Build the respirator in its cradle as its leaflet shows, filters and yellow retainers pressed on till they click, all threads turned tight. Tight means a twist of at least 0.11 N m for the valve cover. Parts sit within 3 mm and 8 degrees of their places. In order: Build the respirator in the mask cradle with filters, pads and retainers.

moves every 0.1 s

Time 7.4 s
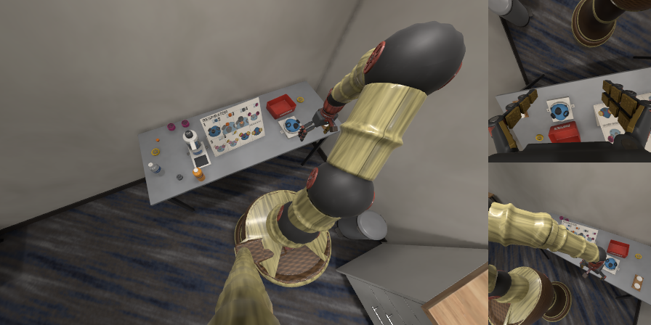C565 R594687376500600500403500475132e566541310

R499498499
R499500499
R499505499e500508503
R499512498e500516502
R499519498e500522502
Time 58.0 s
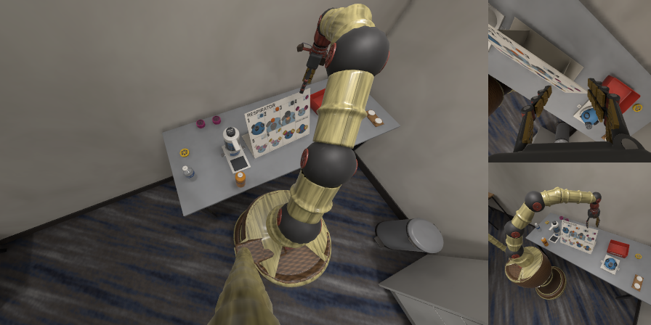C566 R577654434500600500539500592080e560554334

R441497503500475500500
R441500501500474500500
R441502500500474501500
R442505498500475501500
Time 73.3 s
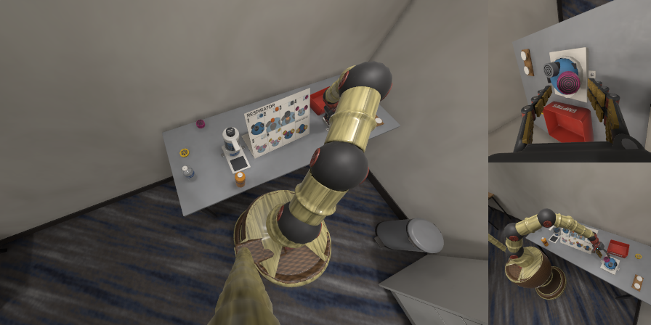C566 R642702420553582521423557470080e577573336

R457463491498498501500
R447459491497497502500
R441457490496496503500
R439455491495496503500
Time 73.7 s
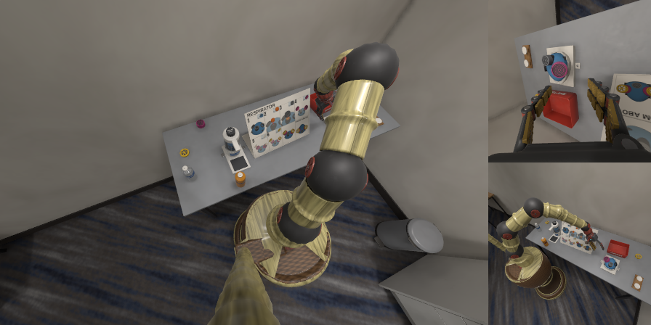C566 R621685417550584520424554464080e566558328

R438457491495495503500
R436459492495495504500
R435460492494494505500
R434461493493494505500
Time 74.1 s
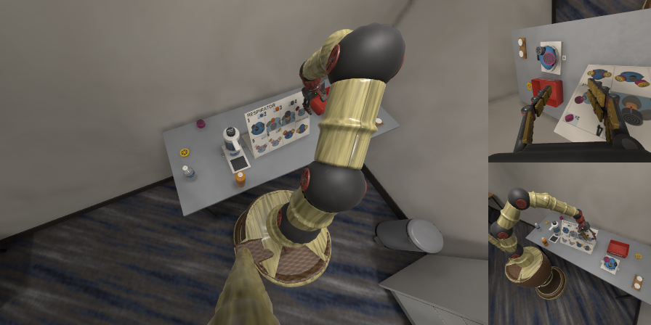C565 R595668414545588518425548454080e554546319

R433463494494493505500
R431467496494493505500
R430470498494492505500
R428475501494492506500
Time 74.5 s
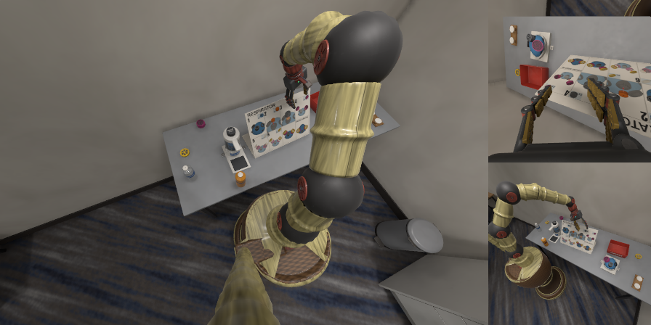C565 R567655413538591515428540443080e544539312

R428480502494492506500
R427486503493491506500
R425492504494491506500
R425500503495491507500
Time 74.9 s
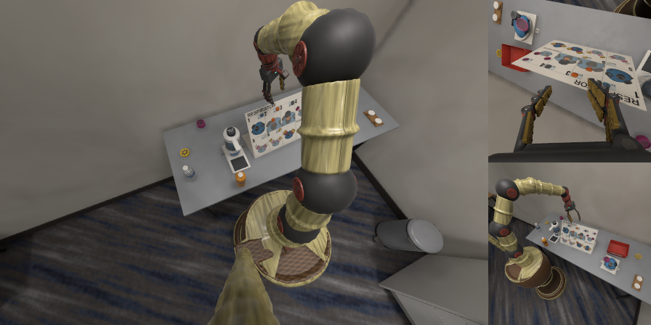C565 R536650414530595511433529432080e535539312

R425506502495491507500
R426511500495491507500
R427517499495491506500
R429522498496491506500
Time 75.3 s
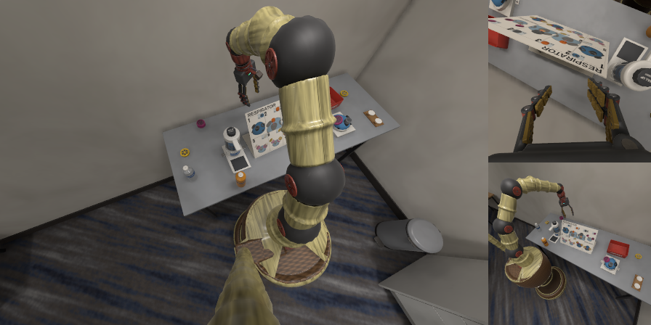C565 R506656414521597508441519422080e525543318

R430525497496491507500
R431528497496491507500
R433531497497491507500
R434534499497492507500
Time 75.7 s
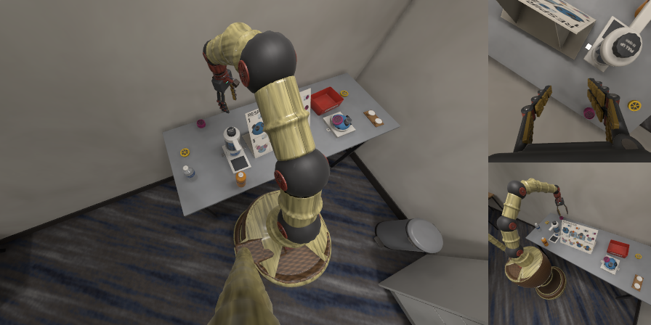C565 R478668413513599504450510414080e514551324

R436537502498492506500
R438540506498492506500
R439543509498493506500
R442545513498494506500
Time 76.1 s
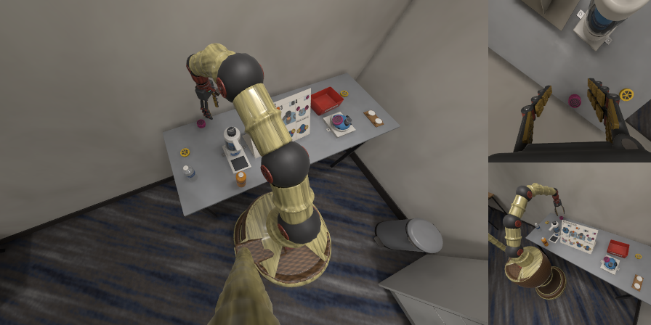C565 R452685416506600501458504409080e500566333

R446547516499494505500
R452545518500495504500
R459542518500496504500
R467535515500497504500
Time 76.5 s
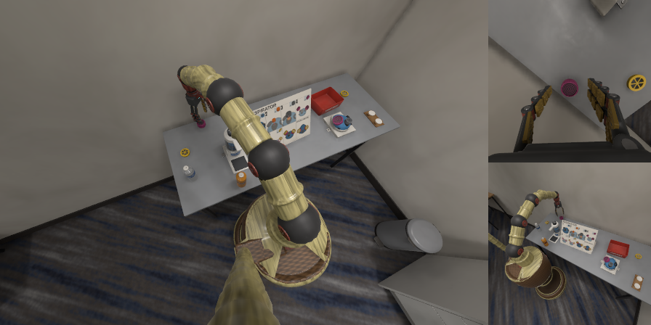C566 R433704423502600499464500407080e489589342

R476528512
R486520507501499502500
R494515503
R498508501
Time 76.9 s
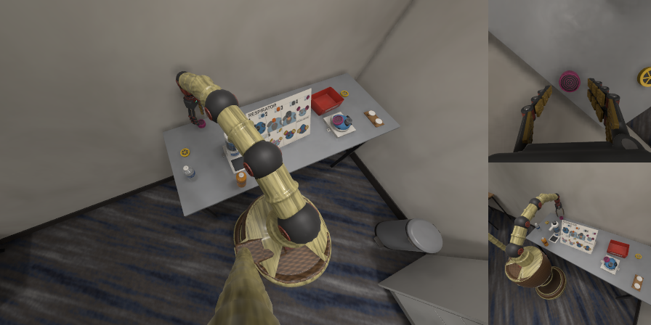C566 R427712425501600500465500406080e485602346

R500503500
hold
hold
R502499499
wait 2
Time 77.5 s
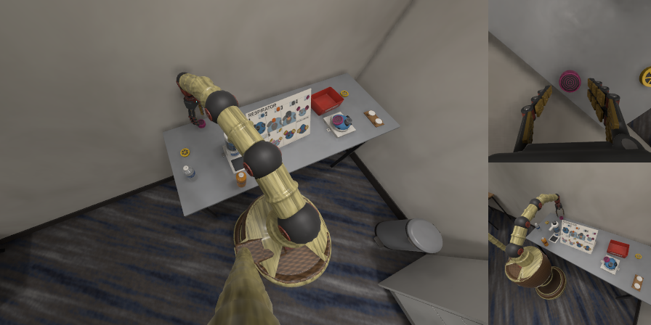C566 R427713426500600500465500406080e484604346

hold
R502498498
R504498498
hold
hold
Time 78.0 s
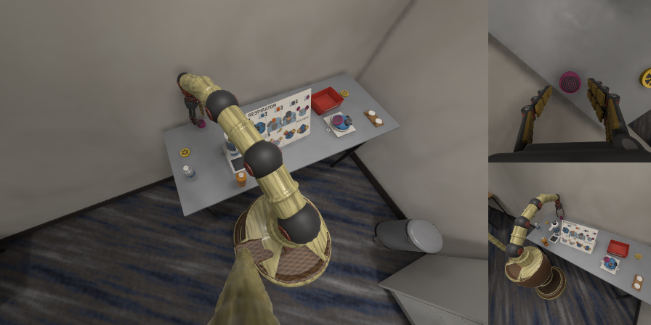C566 R427713426500600500465500406080e485603346

hold
R501503499
R502509499
R502515498
R502518498
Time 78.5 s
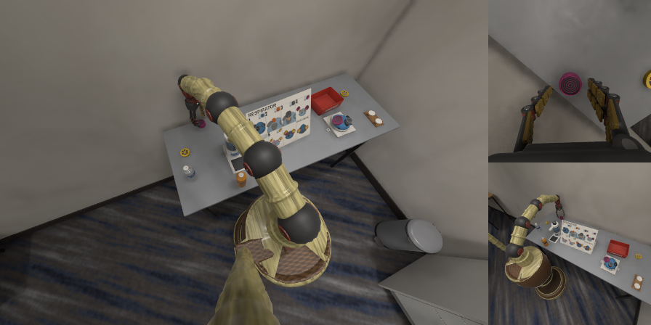C566 R427717426500600500465500406080e484606347

R502516498
R502511499
R502506499
R502503498
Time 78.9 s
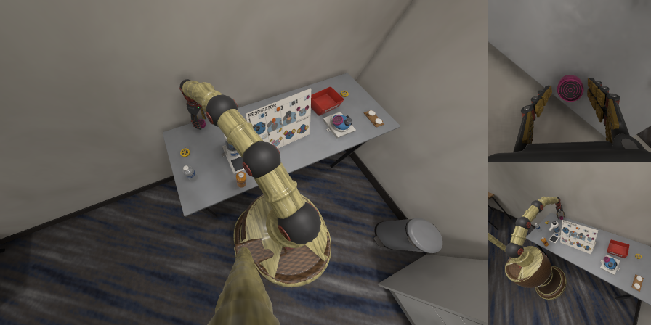C566 R428723425500600500465500406080e484609347

hold
hold
R501497499500500500466
hold
hold
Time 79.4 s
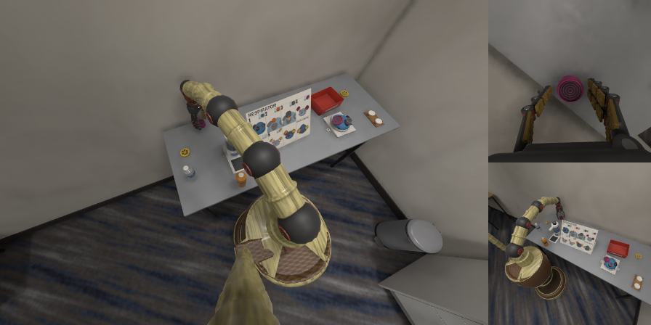C566 R428724425500600500465500406079e484610347

hold
hold
hold
hold
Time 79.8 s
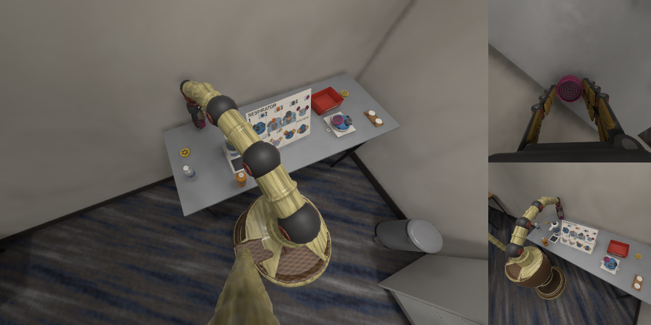C566 R428724425500600500465500406057e484610347

hold
hold
hold
hold
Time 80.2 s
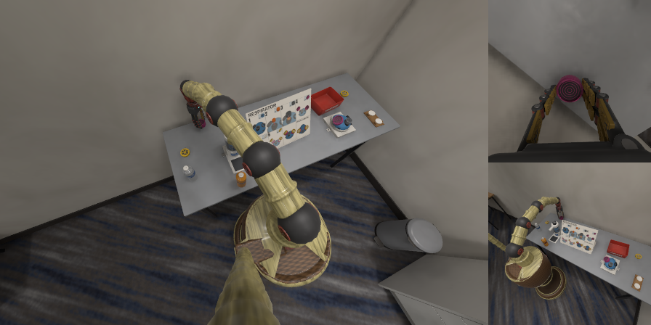C566 R428724425500600500465500406056e484610347

R502494499
R503489498
R506481494
R511475488
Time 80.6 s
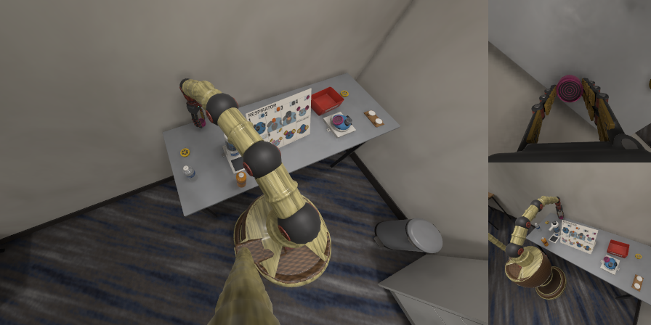C566 R429720424500600500465500406056e485606346

R518467482500501500500
R524463477500502500500
R530457471499503500500
R534454467499504500500
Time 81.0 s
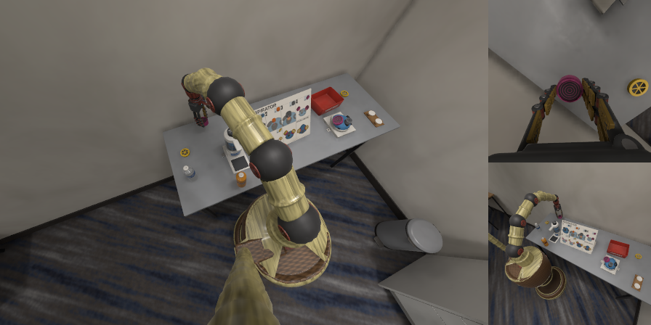C566 R437706416499600501463501407056e491584339

R536451466499505500500
R537451467499505499500
R538450468499506499500
R540451470498506499500
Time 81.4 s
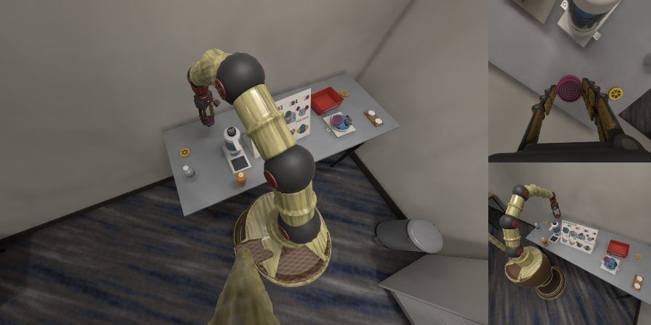C565 R452686403499600501456501410056e502561327

R542450473498506499500
R544451475499507499500
R548454477499507499500
R551458477499507499500
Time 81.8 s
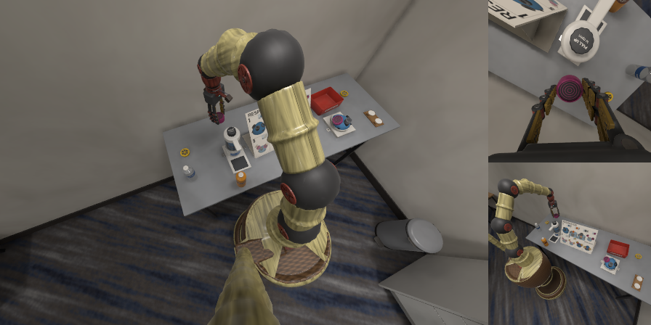C565 R470667393499600501448500415056e516544312

R555465477499507499500
R559473476499507499500
R563484477499506499500
R565495479499506499500
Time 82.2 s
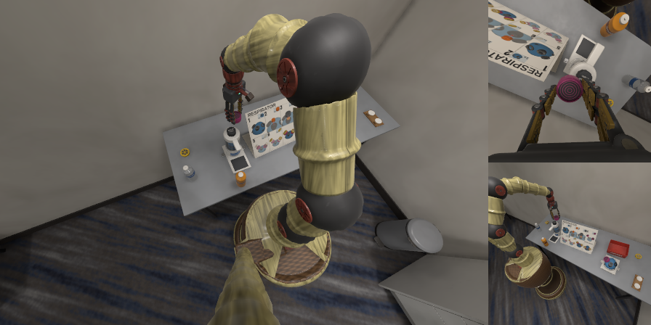C565 R493656384499600501440500420056e529534299

R566507484499506499500
R566516490499506499500
R564523496499505499500
R561527499500504498500
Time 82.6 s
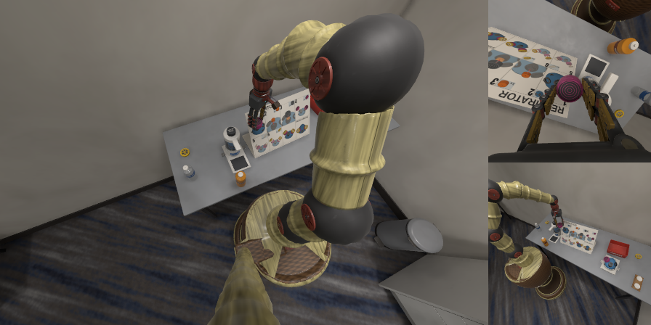C565 R520662379498600500433499425056e538533295

R554526501500503498500
R546523502500503499500
R537519503
R528516503501501499500
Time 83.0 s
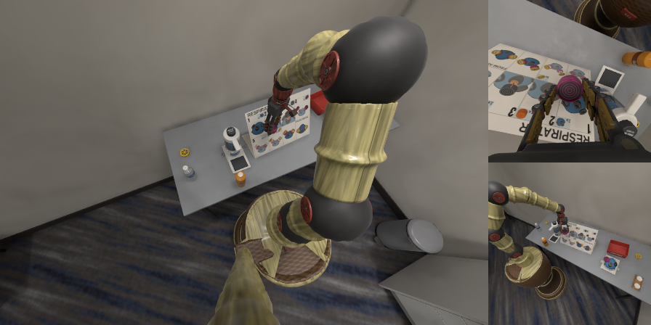C565 R539673380499600500430499428056e543536300

R519511502
R513507501500501499500
R507502501
R503500500
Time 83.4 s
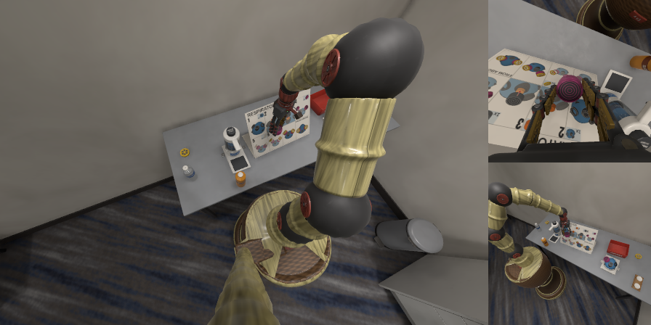C565 R545676381500600500430500429056e545537303

hold
hold
hold
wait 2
R499499500
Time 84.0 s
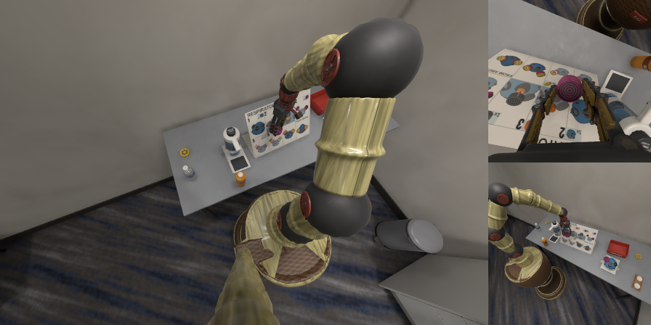C565 R545677381500600500430500429056e545537303

hold
R500499499
hold
hold
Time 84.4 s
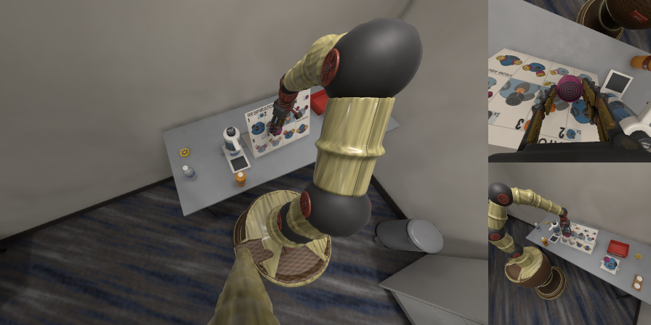C565 R545677381500600500430500429056e545537303

hold
B501496500
B502488500
B503478500
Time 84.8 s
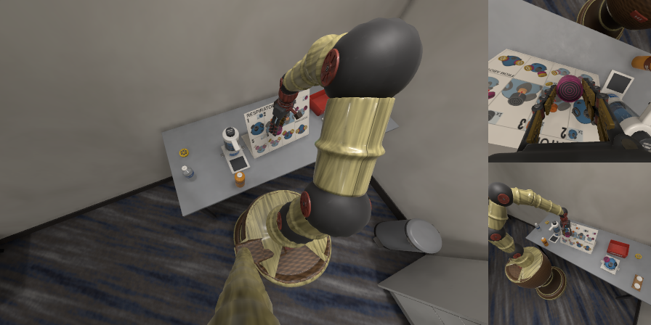C565 R545676381501600500430500429056e545537303

B504469500
B506461500
B507454500
B508447500
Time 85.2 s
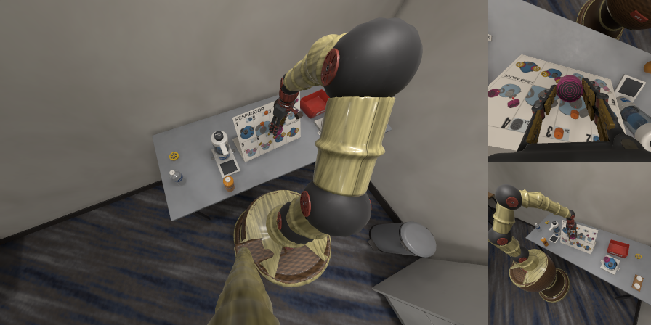C565 R545677381500600500430500429056e543537302

B508441501
B509436501
B510433500
B510430500
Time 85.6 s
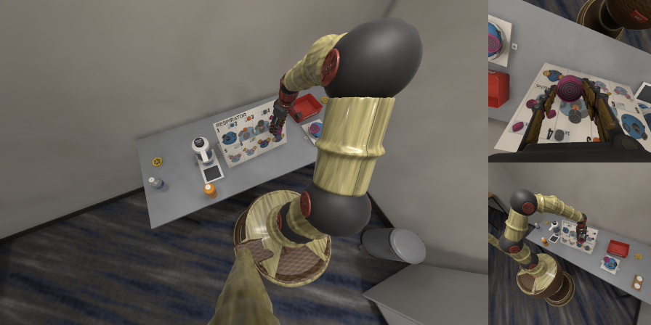C565 R545677381500600500430500429056e541537302

B510429500
B510428500
B510429500
B510431501
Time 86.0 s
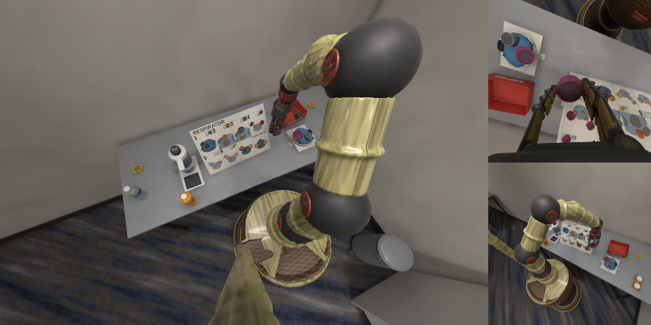C565 R544677381500600500430500429056e541537301

B510435501
B509439500
B508445500
B507451500
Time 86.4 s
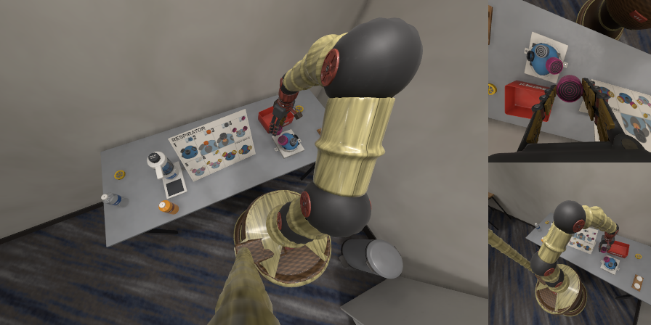C565 R544677381500600500430500429056e541537301

B506458500
B504466500
B503475500
B502484500
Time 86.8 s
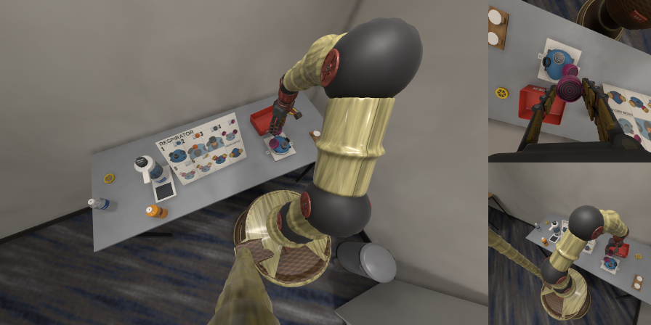C565 R544677381500600500430500429056e542537302

B501493500
hold
hold
R504499500
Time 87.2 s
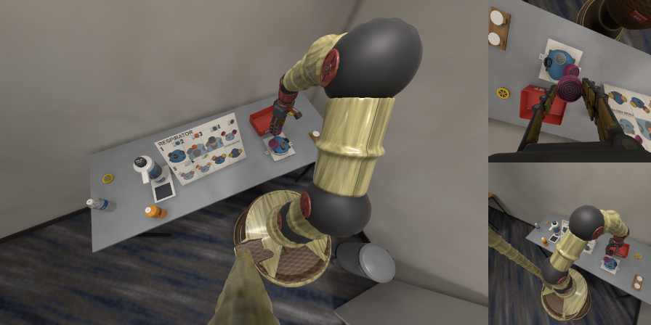C565 R545677381500600500430500429056e545537303

R509500502500501502500
R516502504499503504500
R522504506498504506500
R528506507496506508500
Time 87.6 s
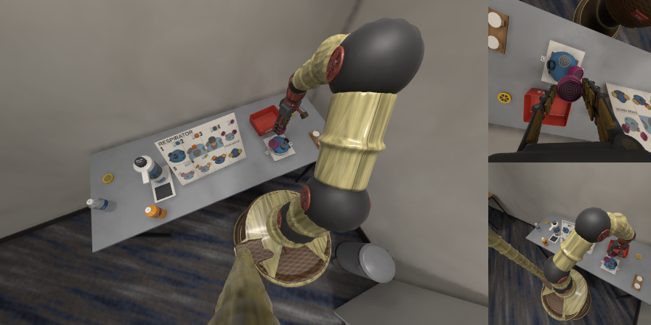C565 R551678383493600497427493432056e548539306

R532508508495509511500
R537511510492512515500
R539515511490515518500
R538521510489515519500
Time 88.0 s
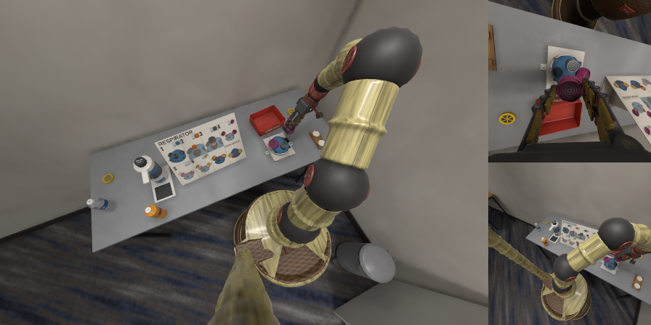C565 R566684388469594488420468449056e562547319

R534526508488514518500
R525529505489512515500
R514530502492509511500
R503526499495506506500
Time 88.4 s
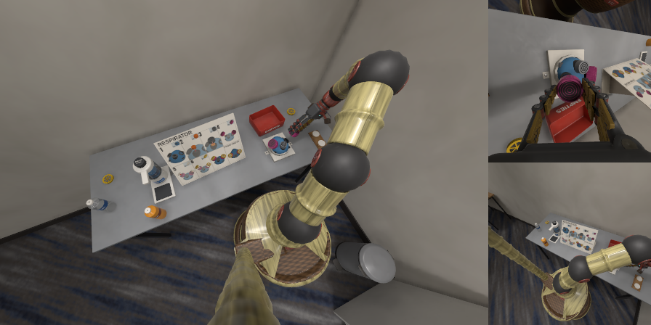C566 R575697389448583481423445469056e577565332

R497521496497503503500
R494514496
R494509497500501501500
R496504498
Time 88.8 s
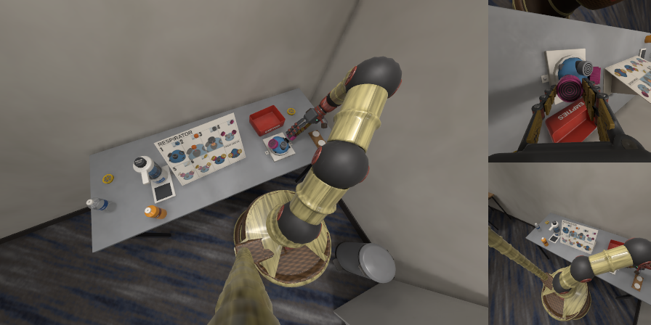C566 R573703389446582480423442471056e580570336

R499501498500500500500
hold
R499498499
hold
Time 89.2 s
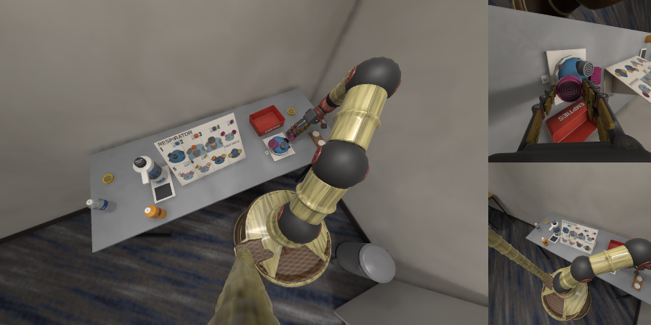C566 R573704389446582480423443471056e580571336

hold
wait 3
R498501498
R497504497
R496507496
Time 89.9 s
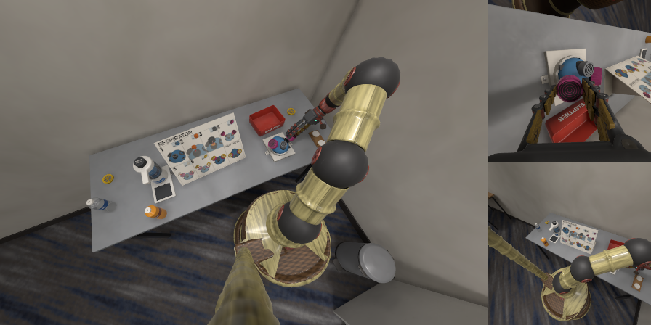C566 R573705389446582480423443471056e580571337

R496507496
R495506496
R496504497
R496503498
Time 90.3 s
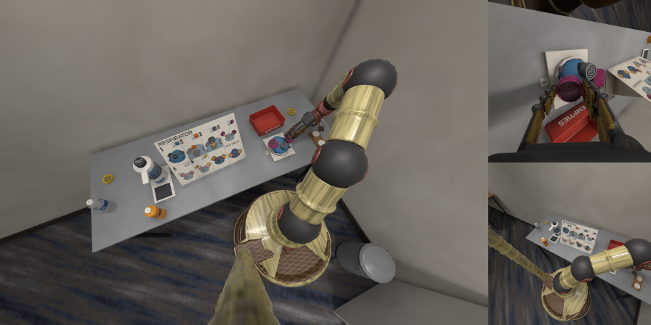C566 R571708388446582480423443471056e580572338

R496503498
R495504497
R495505497
R494507496
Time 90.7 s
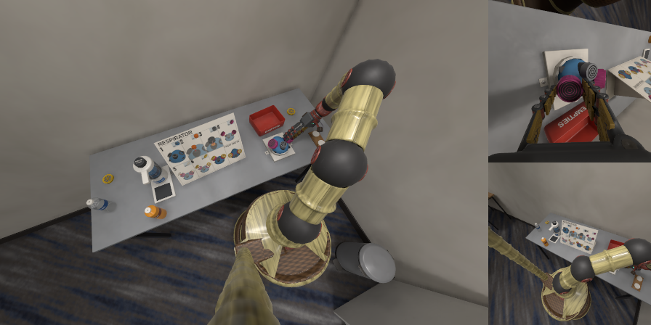C565 R570709388446582480423443471056e579573338

R492509496499500500500
hold
R493510496
hold
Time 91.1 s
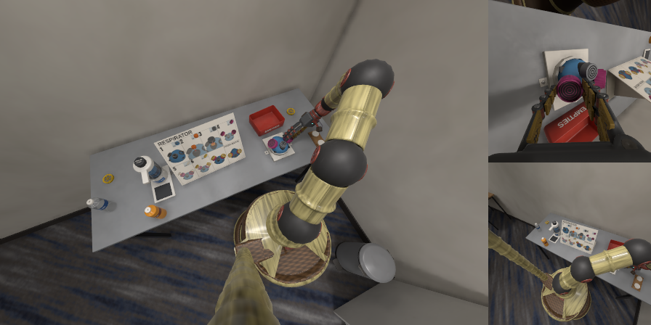C565 R570709389447582480423443471056e579573340

hold
R495507496
R496504497
R498501498
R500499498
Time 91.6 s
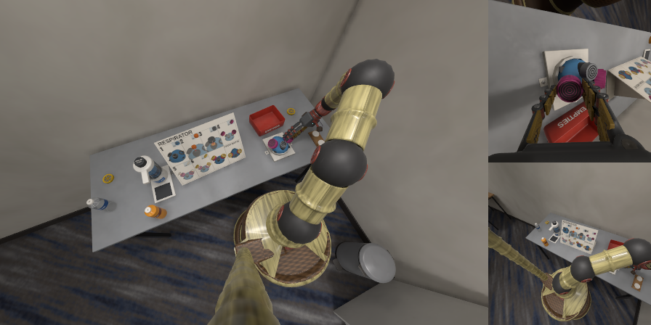C565 R570709388447582480423443471056e579573339

R501497498
R501496499
hold
hold
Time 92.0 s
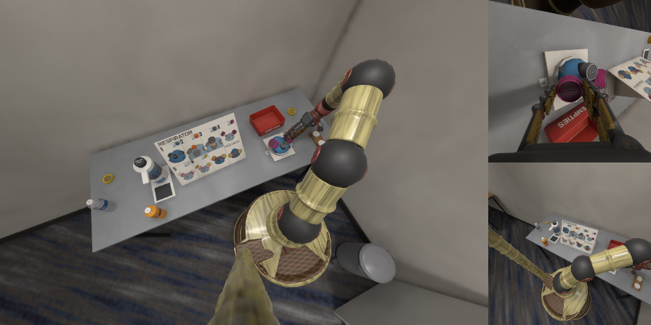C566 R571709387447582479423443472056e580573338

hold
hold
R499499498501500500512
R498500498
hold
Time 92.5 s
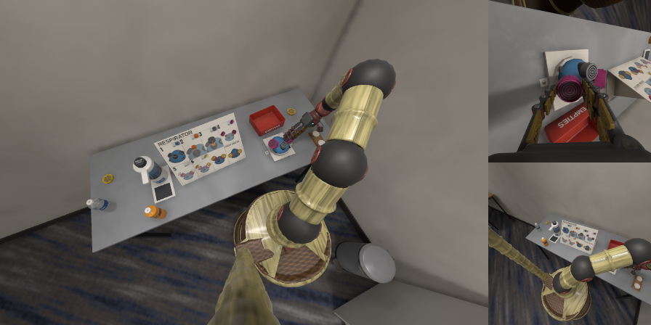C566 R571709387447582480423443471056e579573338

hold
R499499499
hold
R501496500
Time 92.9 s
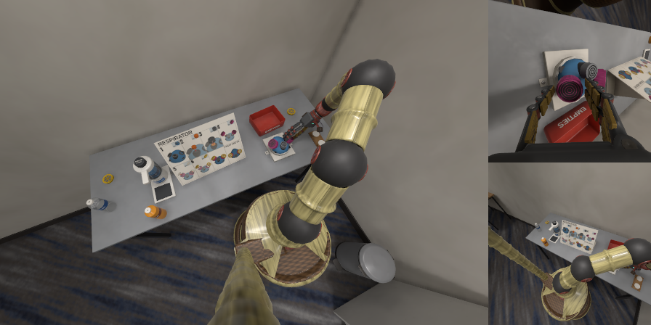C566 R570709387447582480423443471068e580573338

R504491500
R510485502500501500500
R515480504499502498500
R524479508499504494500
